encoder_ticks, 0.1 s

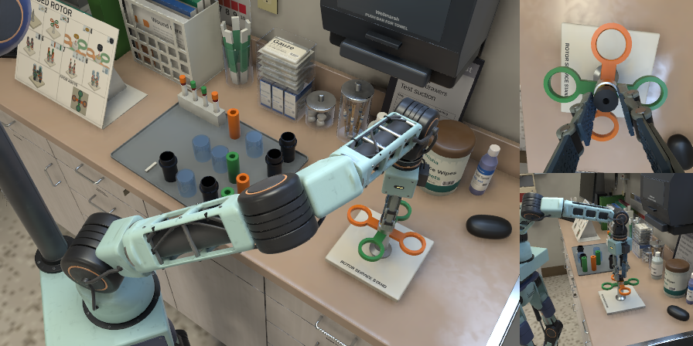R joints 36 56 65 78 -51 76 -116, 609 -6 151, 0 1 -100, 57 82 0, 32. Torso joints 442. Base. Camera 145 -570 1077, 20 63 -75, 94 -33 -3
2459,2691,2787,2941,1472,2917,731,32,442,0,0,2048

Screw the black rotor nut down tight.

2459,2691,2786,2940,1472,2917,731,23,442,0,0,2048
